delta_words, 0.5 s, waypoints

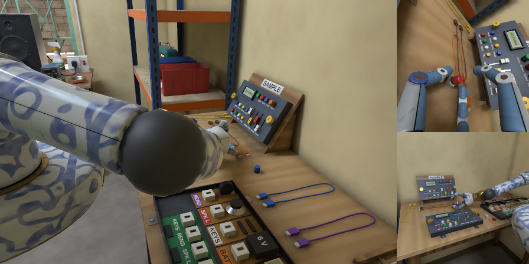R 90 387 753, 34 37 87, 88 -44 -16, 45, tips 0 -31 147, 26 15 147, -26 15 147. Base. Camera 426, 1 43 90, 100 -1 0

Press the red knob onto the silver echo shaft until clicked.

R left 1 up 13 away 1 tipnear 11 cw 1 tipleft 3 open 1t500500500i500500500m500500500 B500500500
